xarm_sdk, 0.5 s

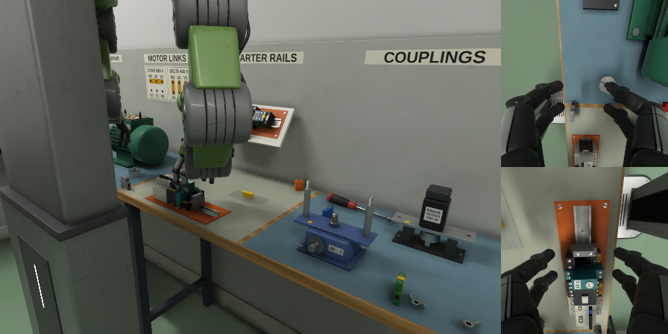R 301 97 91, -1 0 -100, -100 1 1, 84, tips 19 -50 147, 18 50 147, -18 51 147, -18 -51 146. L 292 547 140, 0 0 -100, 100 0 0, 61, tips 19 38 147, 18 -39 147, -18 -39 147, -18 38 147. Base. Camera -328 -606 439, 75 58 -30, 62 -79 1
right.set_servo_cartesian([301.4, 96.7, 91.4, 179.3, 0.0, -90.3])
right.set_gripper_position(564)
right.move_thumb(18.6, -49.9, 146.5)
right.move_index(18.4, 49.7, 146.9)
right.move_middle(-18.4, 51.3, 146.9)
right.move_ring(-18.4, -51.0, 146.5)
left.set_servo_cartesian([292.2, 547.1, 139.7, -179.8, 0.0, 89.8])
left.set_gripper_position(408)
left.move_thumb(18.5, 38.0, 146.6)
left.move_index(18.4, -38.6, 146.7)
left.move_middle(-18.4, -38.6, 146.7)
left.move_ring(-18.4, 38.3, 146.7)
base.move(0.0, 0.0, 0.0)

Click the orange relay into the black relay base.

right.set_servo_cartesian([333.0, 38.9, 97.5, 181.6, 1.1, -74.5])
right.set_gripper_position(419)
right.move_thumb(18.6, -39.7, 146.5)
right.move_index(18.4, 38.7, 146.9)
right.move_middle(-18.4, 40.7, 146.6)
right.move_ring(-18.4, -40.1, 146.5)
left.set_servo_cartesian([292.2, 547.2, 139.6, -179.8, 0.0, 89.8])
left.set_gripper_position(412)
left.move_thumb(18.5, 38.2, 146.6)
left.move_index(18.4, -39.3, 146.8)
left.move_middle(-18.4, -38.6, 146.8)
left.move_ring(-18.4, 38.2, 146.8)
base.move(0.1, -0.1, 0.0)
